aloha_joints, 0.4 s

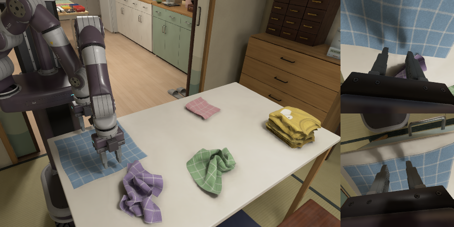R joints -48 35 3 118 0 23 47, 299 73 817, -1 -1 -100, -1 100 -1, 39. L joints -13 52 0 83 -1 43 15, 549 81 823, 5 0 -100, -2 100 0, 40. Torso joints 622. Base. Camera 1137 -78 1420, -69 47 -56, 54 84 4
[-0.223, 0.915, -0.007, 1.441, -0.018, 0.747, 0.261, 0.43, -0.833, 0.617, 0.058, 2.068, 0.001, 0.410, 0.818, 0.42, 0.622, 0.000, 0.000, 0.000]

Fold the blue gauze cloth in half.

[-0.221, 0.975, 0.001, 1.397, -0.010, 0.748, 0.257, 0.43, -0.831, 0.659, 0.081, 2.053, 0.003, 0.358, 0.810, 0.42, 0.622, 0.000, 0.000, 0.000]
